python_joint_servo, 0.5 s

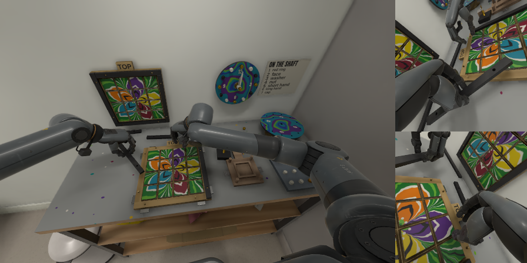R joints 48 47 -56 112 44 -64 38, 576 -35 59, 0 0 -100, 83 56 0, 29, tips 17 24 124, 26 70 125, 6 70 125, -13 41 67. L joints 53 76 -60 112 94 -46 -18, 566 190 64, 0 0 -100, -50 86 0, 14, tips 16 -31 124, 25 -62 124, 6 -61 125, -14 -42 56. Torso joints 588. Base. Camera 131 -17 547, 71 -15 -69, -21 -98 0
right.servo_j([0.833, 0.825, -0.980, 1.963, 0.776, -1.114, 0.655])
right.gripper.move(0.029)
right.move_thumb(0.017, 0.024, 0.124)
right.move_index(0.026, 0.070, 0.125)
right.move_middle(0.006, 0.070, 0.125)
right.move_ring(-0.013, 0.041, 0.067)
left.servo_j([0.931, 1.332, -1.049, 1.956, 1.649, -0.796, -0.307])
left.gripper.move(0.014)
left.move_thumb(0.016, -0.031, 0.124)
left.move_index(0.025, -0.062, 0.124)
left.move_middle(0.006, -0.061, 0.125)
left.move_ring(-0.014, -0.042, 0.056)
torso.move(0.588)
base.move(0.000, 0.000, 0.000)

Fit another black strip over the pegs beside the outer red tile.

right.servo_j([0.924, 0.624, -1.029, 1.740, 0.566, -1.279, 1.017])
right.gripper.move(0.030)
right.move_thumb(0.016, 0.024, 0.124)
right.move_ring(-0.013, 0.040, 0.066)
left.servo_j([0.924, 1.286, -0.997, 1.988, 1.846, -0.950, -0.689])
left.gripper.move(0.000)
left.move_thumb(0.017, -0.043, 0.121)
left.move_index(0.025, -0.057, 0.123)
left.move_middle(0.006, -0.054, 0.122)
left.move_ring(-0.013, -0.042, 0.056)
